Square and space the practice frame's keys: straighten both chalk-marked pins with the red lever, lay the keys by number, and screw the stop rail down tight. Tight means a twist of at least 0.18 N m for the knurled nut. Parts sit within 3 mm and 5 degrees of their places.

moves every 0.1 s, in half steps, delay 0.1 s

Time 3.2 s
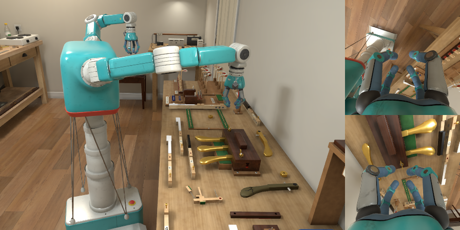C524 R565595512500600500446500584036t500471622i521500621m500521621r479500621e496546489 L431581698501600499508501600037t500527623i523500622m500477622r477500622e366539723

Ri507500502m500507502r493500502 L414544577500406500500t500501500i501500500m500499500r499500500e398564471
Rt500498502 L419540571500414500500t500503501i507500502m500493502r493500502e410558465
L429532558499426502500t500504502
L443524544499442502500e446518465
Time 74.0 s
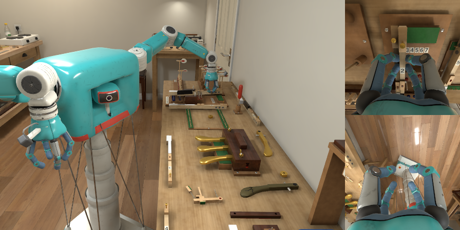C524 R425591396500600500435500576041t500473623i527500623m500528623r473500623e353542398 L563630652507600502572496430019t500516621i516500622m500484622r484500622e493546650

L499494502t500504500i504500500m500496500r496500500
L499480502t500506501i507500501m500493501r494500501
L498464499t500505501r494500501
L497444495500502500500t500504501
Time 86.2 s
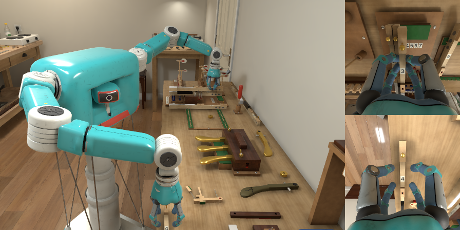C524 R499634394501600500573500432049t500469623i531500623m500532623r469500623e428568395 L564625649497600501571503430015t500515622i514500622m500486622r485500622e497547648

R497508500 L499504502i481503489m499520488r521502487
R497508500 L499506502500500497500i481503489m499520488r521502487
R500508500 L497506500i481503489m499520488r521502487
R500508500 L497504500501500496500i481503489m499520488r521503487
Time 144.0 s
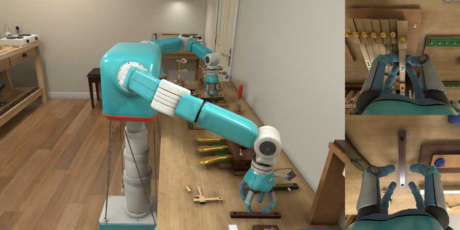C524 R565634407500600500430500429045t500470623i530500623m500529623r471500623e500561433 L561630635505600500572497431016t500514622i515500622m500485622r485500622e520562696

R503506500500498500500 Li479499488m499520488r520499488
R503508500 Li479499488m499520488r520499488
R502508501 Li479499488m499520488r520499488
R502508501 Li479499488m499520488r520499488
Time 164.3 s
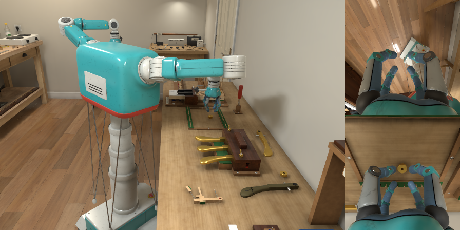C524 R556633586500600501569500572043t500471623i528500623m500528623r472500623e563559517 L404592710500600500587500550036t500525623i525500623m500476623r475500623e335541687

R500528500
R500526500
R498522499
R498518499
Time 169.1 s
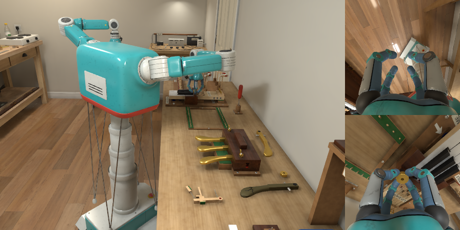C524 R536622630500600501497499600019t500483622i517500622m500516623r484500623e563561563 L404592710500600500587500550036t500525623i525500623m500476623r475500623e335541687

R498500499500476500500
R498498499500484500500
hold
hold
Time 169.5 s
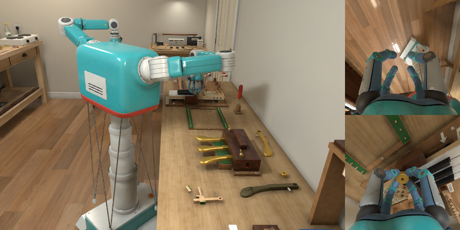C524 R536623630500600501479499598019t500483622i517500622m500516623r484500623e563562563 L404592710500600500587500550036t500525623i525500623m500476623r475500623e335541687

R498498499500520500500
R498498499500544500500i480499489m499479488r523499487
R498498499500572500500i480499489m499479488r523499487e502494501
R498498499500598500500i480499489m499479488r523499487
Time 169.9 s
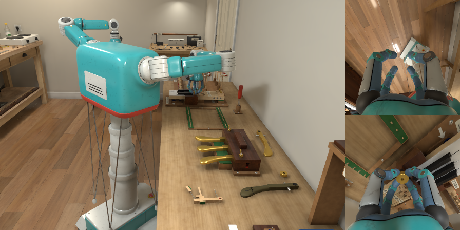C524 R536623630500600501502499600019t500483622i517500622m500516623r484500623e563561563 L404592710500600500587500550036t500525623i525500623m500476623r475500623e335541687

R498498499500610500500i480499489m499479488r523499487
R498498499500614500500i480499489m499479488r523499487
R498498499502614501500i480499489m499479488r523499487e500494497
R498498499502612501500i480499489m499479488r523499487
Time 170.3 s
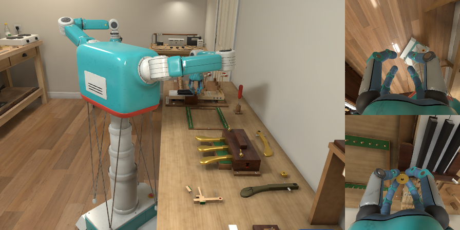C524 R536623630501600500568499573019t500483622i517500622m500516623r484500623e563561563 L404592710500600500587500550036t500525623i525500623m500476623r475500623e335541687

R498498499500612500500i480499489m499479488r523499487
R498498499500614500500i480499489m499479488r523499487
R498498499500614500500i480499489m499479488r523499487
R498498499500614500500i480498489m499479488r523498487
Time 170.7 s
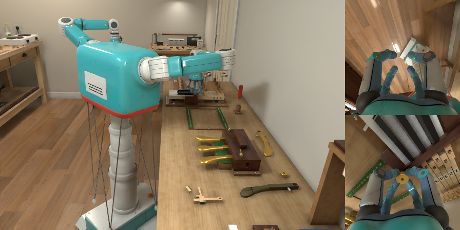C524 R536623630501600501599500486019t500483622i517500622m500516623r484500623e563560563 L404592710500600500587500550036t500525623i525500623m500476623r475500623e335541687

R498498499500614500500i480498489m499479488r523498487e499492502
R500498500500612500500i480498489m499479488r523498487
R500498500500612500500i480498489m499479488r523498487
R500498500500614500500i480498489m499479488r523498486
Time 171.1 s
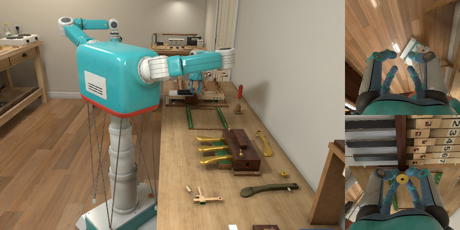C524 R536623630500600500563500422019t500483622i517500622m500516623r484500623e563559563 L404592710500600500587500550036t500525623i525500623m500476623r475500623e335541687

R500498500500614500500i480498489m499479488r523498487
R500498500500614500500i480498489m499479488r523498487
R500498500500614500500i480498489m499479488r523498487e498490503
R500498500500614500500i480498489m499479488r523498487
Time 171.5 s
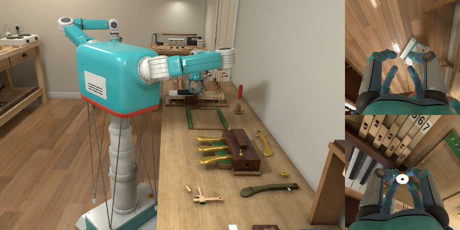C524 R536623630500600501471501404019t500483622i517500622m500516623r484500623e562558563 L404592710500600500587500550036t500525623i525500623m500476623r475500623e335541687

R500498500500612500500i480498489m499479488r523498486
R500498500500612500500i480498489m499479488r523498487
R501498498498614499500t500514492i480498489m499479488r523498487
R501498498498614499500i480498489m499479488r523498487
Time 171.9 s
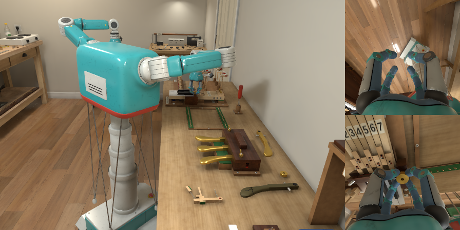C524 R536623630500600501414500450019t500483622i517500622m500516623r484500623e562557563 L404592710500600500587500550036t500525623i525500623m500476623r475500623e335541687

R501498498500614500500i480498489m499479487r523498486
R500498497500612500500i480498489m499479488r523498487e498490503
R500498497500612500500i480498489m499479488r523498487
R500498497499606502500i480498489m499479488r523498487
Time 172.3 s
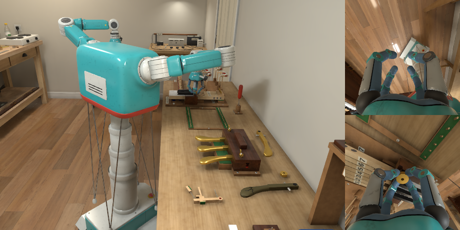C524 R536623630500600501406500533019t500483622i517500622m500516623r484500623e562556563 L404592710500600500587500550036t500525623i525500623m500476623r475500623e335541687

R500498497499566502500i480498489m499479488r523498487
R500498497500522500500i480498489m499479487r523498486
R500498497500504500500i480498489m499479488r523498487
Ri480498489m499479488r523498487
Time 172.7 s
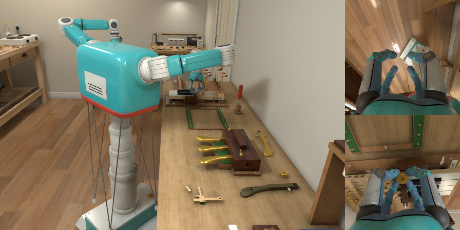C524 R536623630500600501433499575019t500483622i517500622m500516623r484500623e562555563 L404592710500600500587500550036t500525623i525500623m500476623r475500623e335541687

R500498497500498500500t500511494i485498492m499483491r518498490
R500498497500490500500t500504499i494499498m500494498r506499498
R500498497500478500500t500499500i501500500m500501500r499500500
R498498499498440499500t500498500i502500500m500502500r498500500
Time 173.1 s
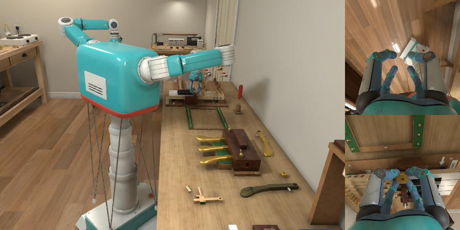C524 R536623630500600501430499572021t500482623i518500623m500517623r483500624e562555563 L404592710500600500587500550036t500525623i525500623m500476623r475500623e335541687

R498498499498404499500t500497499i503500499m500503499r497500499
R498498499500388500500i502500500
R498496499502384501500t500499500r499500500
R498496499502384501500m500502500r497500500e500502500
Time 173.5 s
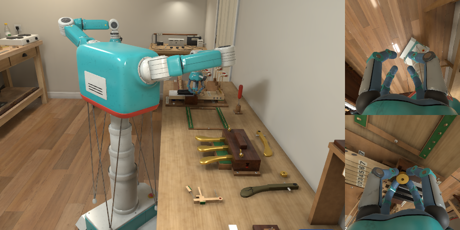C524 R536623630500600500402500519026t500480622i520500622m500520623r480500623e562557563 L404592710500600500587500550036t500525623i525500623m500476623r475500623e335541687

R500496500501384498500t500499501i501500500
R500496500501384498500i501500500m500502501r498500500
R498496499500384500500
R498496499500384500500t500499500i501500500
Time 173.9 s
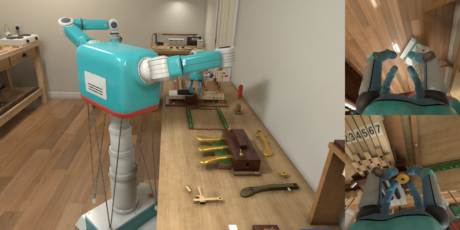C524 R536622630500600501423501437029t500479623i521500623m500522623r478500623e562557563 L404592710500600500587500550036t500525623i525500623m500476623r475500623e335541687

R498496499500384500500
R498496499500386500500e500500500
R500496500501386498500
R501496498503384500500
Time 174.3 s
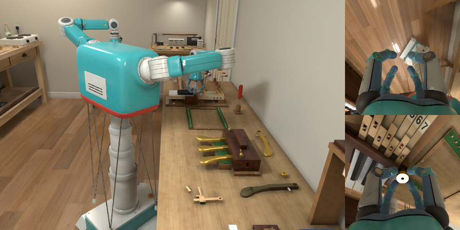C524 R536622630500600500510500401031t500478623i522500623m500522623r478500623e562558563 L404592710500600500587500550036t500525623i525500623m500476623r475500623e335541687

R500498497500384500500
R498498499500384500500
R497496500500384500500
R498496499500384500500e500500500
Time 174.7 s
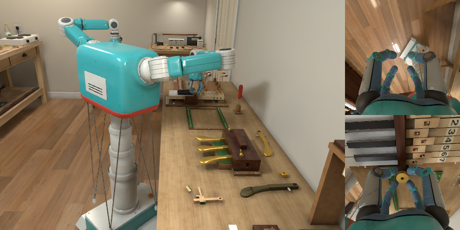C524 R536622630500600501577500436031t500478623i522500623m500522623r478500623e563560563 L404592710500600500587500550036t500525623i525500623m500476623r475500623e335541687

R498496499500384500500
R500496500500384500500
R500498500500384500500
R500496500500384500500
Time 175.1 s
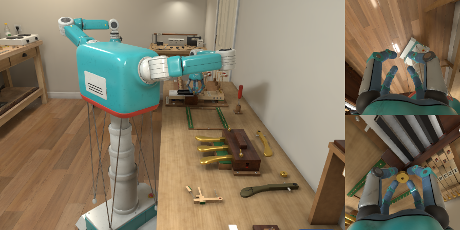C524 R536622630500600501598500519031t500478623i522500623m500522623r478500623e563560563 L404592710500600500587500550036t500525623i525500623m500476623r475500623e335541687

R498496499500386500500e500500500
R498496499502386501500
R498496499502384501500
R501496498501384498500
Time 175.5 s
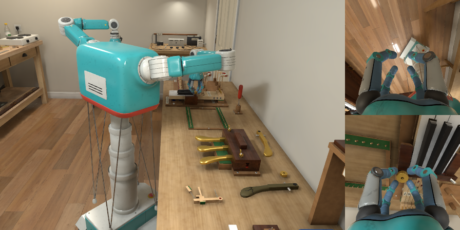C524 R536622630500600501549500587031t500478623i522500623m500522623r478500623e563561563 L404592710500600500587500550036t500525623i525500623m500476623r475500623e335541687

R500496500501392498500
R498498499500432500500
hold
hold
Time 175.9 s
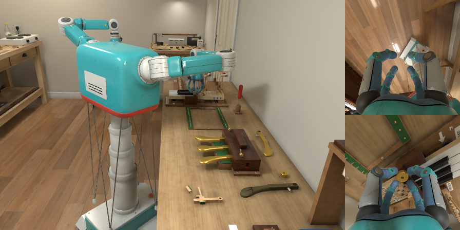C524 R536621630500600501478499598031t500478623i522500623m500522623r478500623e563562562 L404592710500600500587500550036t500525623i525500623m500476623r475500623e335541687

hold
R498496499500504500500t500504500i496500500m500494499r504500500
R498496499500510500500m500494499
R500498500500520500500t500504500i496500500m500495500r505500500
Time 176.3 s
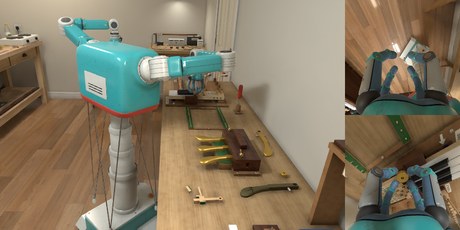C524 R536621630500600501478499598029t500479623i521500623m500521623r478500623e563562562 L404592710500600500587500550036t500525623i525500623m500476623r475500623e335541687

R500498500500536500500t500504500i496500500m500496500r505500500e500494503
R498498499500568500500t500499500i496500500m500501500r505500500
R498498499500598500500t500503499i495500498m500495498r505500498
R498498499500610500500t500509496i487500494m500486493r513500493
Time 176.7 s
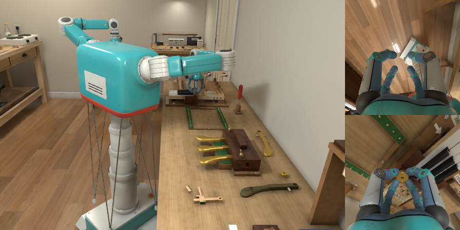C524 R536621630500600501519499598024t500481623i518500624m500518623r482500624e563561563 L404592710500600500587500550036t500525623i525500623m500476623r475500623e335540687

R500498497500614500500t500515492i480500488m500478488r521500487
R498498499500614500500t500515492i479500488m500478487r522500487e499492502
R498496499500614500500
R498496499500614500500
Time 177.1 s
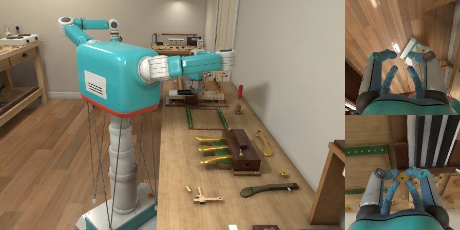C524 R536622630500600501581499559019t500483622i517500622m500516622r483500623e563560563 L404592710500600500587500550036t500525623i525500623m500476623r475500623e335540687

R498496499500614500500m500479488
R498496499500614500500
R498496499500614500500e498490503
R498496499500614500500
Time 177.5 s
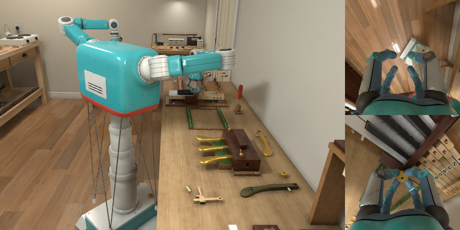C524 R536622630500600501594500466019t500483622i517500622m500516622r484500623e563559563 L404592710500600500587500550036t500525623i525500623m500476623r475500623e335540687

R498496499500614500500
R498496499500612500500
R498496499500612500500
R498496499500614500500
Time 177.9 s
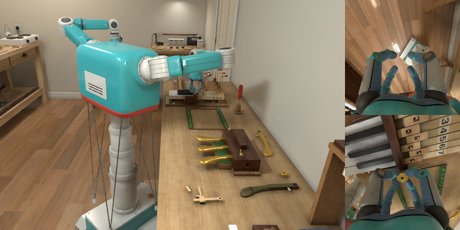C524 R536622630500600501545500411019t500483622i517500622m500516622r484500623e563558563 L404592710500600500587500550036t500525623i525500623m500476623r475500623e335541687

R498496499500614500500e500490497
R498496499500614500500
R500496500500614500500
R500496500500614500500
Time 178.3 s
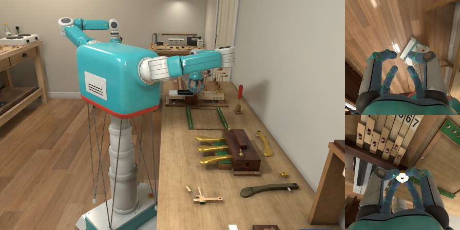C524 R536622630500600501452501412019t500483622i517500622m500516622r484500623e562557563 L404592710500600500587500550036t500525623i525500623m500476623r475500623e335542687

R498496499500614500500
R500496500500614500500
R500496500500614500500
R500496500500614500500e498488503
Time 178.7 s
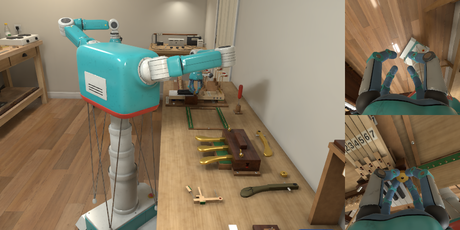C524 R536622630500600501405500469019t500483622i517500622m500516622r484500623e562557563 L404592710500600500587500550036t500525623i525500623m500476623r475500623e335542687

R500496500500614500500
R500496497500614500500
R500496497500606500500
R500496500500566500500
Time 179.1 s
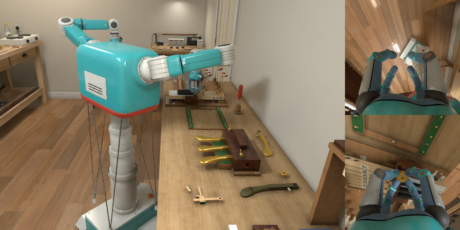C524 R536622630500600501421500561019t500483622i516500622m500516622r483500623e562554563 L404592710500600500587500550036t500525623i525500623m500476623r475500623e335541687

hold
R500496497
R500496497500500500500
hold
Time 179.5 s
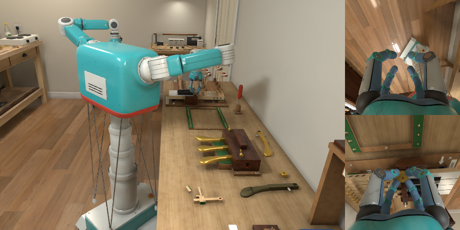C524 R536622630500600501434500575019t500483622i517500622m500516622r483500623e562554563 L404592711500600500587500550036t500525623i525500623m500476623r475500623e335541687

Rt500510495i484500492m500484492r516500492
R498496499500492500500t500504499i494500498m500494498r506500498
R498496499500478500500t500499500i501500500m500501500r499500500
R500496497500442500500t500498500i502500500m500502500r498500500
R501498498500404500500t500497499i503500499m500503499r497500499
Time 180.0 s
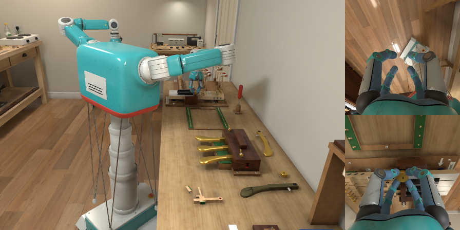C524 R536622630500600501428500570022t500482623i518500623m500517623r482500623e562555563 L404592710500600500587500550036t500525623i525500623m500476623r475500623e335541687

R498498499500388500500
R498498499500384500500t500499500e501504498
R498498499500384500500i502500500m500501500r498500500
R498498499501384498500t500499501i502500501m500502501
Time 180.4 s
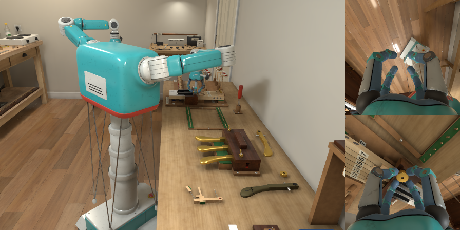C524 R536622630500600500401500487027t500480622i520500622m500520622r479500622e562556563 L404592710500600500587500550036t500525623i525500623m500476623r475500623e335541687

R498498499501384498500
R500498500500384500500t500498501r499500501e500500500
R500496500500384500500t500499500
R498496499500384500500
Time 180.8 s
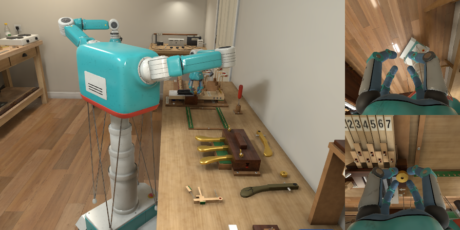C524 R536622630500600501438501421030t500478623i522500623m500522623r478500623e562557563 L404592710500600500587500550036t500525623i525500623m500476623r475500623e335541687

R498498499500384500500
R498498499500384500500
R498498499500386500500
R498498499500386500500
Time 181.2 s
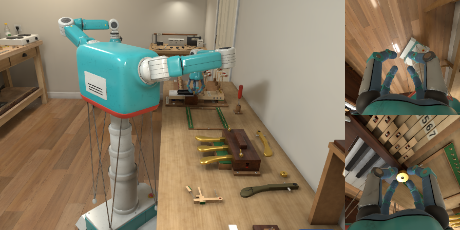C524 R536622630500600500522500402030t500478623i522500623m500522623r477500623e562558563 L404592710500600500587500550036t500525623i525500623m500476623r475500623e335541687

R500496500502384501500e500500500
R500496500502384501500
R500498500501384498500
R498498499501384498500
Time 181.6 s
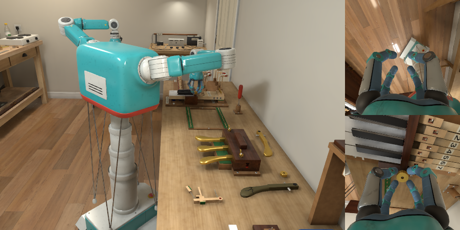C524 R536622630500600501593500464030t500478623i522500623m500522623r477500623e563559563 L404592710500600500587500550036t500525623i525500623m500476623r475500623e335541687

R498498499500384500500
R500498497500384500500
R500498497500384500500
R498496499500384500500e499498502
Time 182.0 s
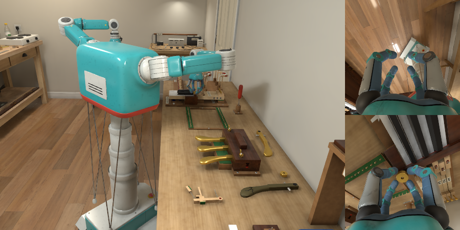C524 R536622630500600501587499549030t500478623i522500623m500522623r477500623e563561562 L404592710500600500587500550036t500525623i525500623m500476623r475500623e335541687

R500496500500386500500
R500496500500386500500
R498498499500384500500
R498498499501392498500
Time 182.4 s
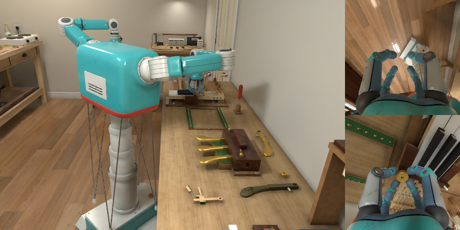C524 R536622630500600500518500598030t500478623i522500623m500522623r477500623e563561563 L404592710500600500587500550036t500525623i525500623m500476623r475500623e335541687

R498498499501432498500
R498498499500476500500
hold
hold
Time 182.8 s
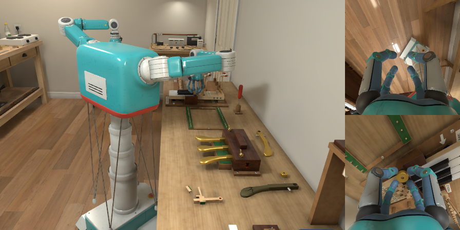C524 R536622630500600501477499597030t500478623i522500623m500522623r478500623e563562562 L404592710500600500587500550036t500525623i525500623m500476623r475500623e335541687

R500498500500504500500t500504500i496500500m500496500r505500500
R500498500500510500500i495500500m500495500r506500500
R498496499500522500500t500505500i495500500m500495500r506500500
R498496499500538500500t500505500i495500500m500495500r506500500
